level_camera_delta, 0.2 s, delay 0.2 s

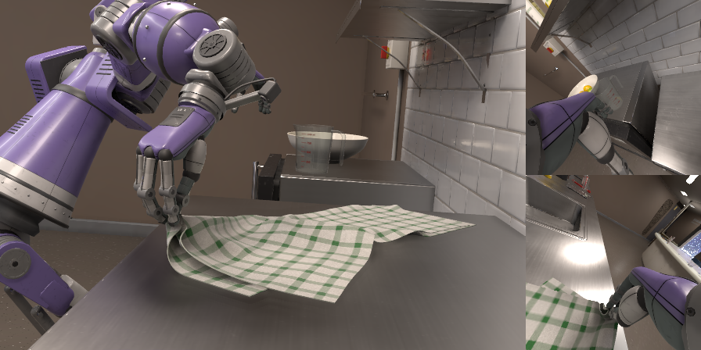R -103 167 748, 0 100 -1, -59 -1 -81, 0, tips 12 45 122, 21 53 126, 3 55 126, -13 47 121. L -28 71 1691, 0 100 0, -75 0 -66, 96, tips 15 12 123, 21 -106 124, 4 -106 125, -13 -107 122. Camera 1144, 1 15 99, 100 -6 0

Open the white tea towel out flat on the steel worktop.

R467519510502512501500t507525487i499479490m501489494r500500500 L500500500
